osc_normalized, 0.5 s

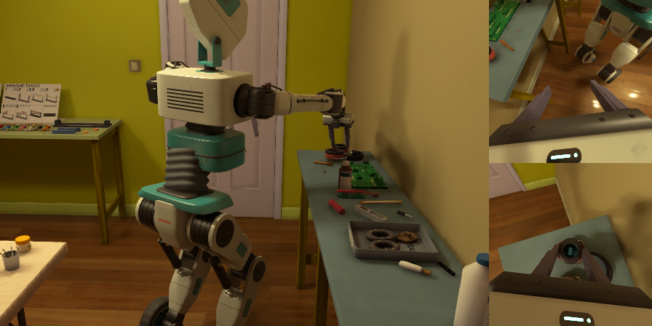R 724 -235 51, 40 4 -91, 12 -99 1, 59. L 471 128 95, -33 -47 -82, -82 57 0, 100. Base. Camera -1231 -1084 608, 78 55 -30, 58 -81 1

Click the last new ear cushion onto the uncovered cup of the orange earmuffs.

[0.000, -0.001, -0.057, 0.000, 0.000, 0.000, 0.17, 0.000, 0.000, 0.000, 0.000, 0.000, 0.000, -0.57, 0.000, 0.000, 0.000]
